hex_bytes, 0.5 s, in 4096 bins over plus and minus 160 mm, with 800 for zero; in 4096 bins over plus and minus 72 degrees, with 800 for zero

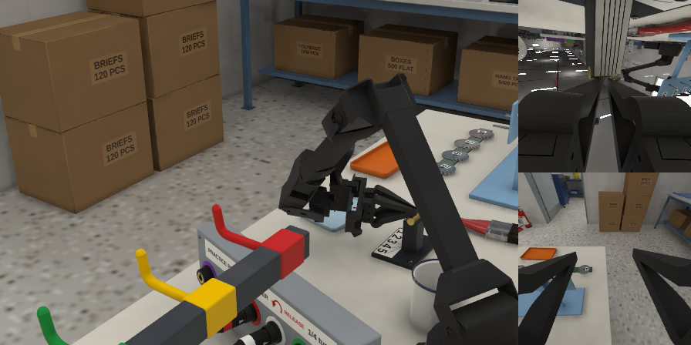R 753 314 1454, -73 31 61, 61 -8 79, 66. L 242 528 982, 98 2 -21, 21 1 98, 6. Camera 610, -1 42 91, 100 3 0

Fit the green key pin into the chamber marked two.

80080080080080080000079B8197F57F880F7F7A12
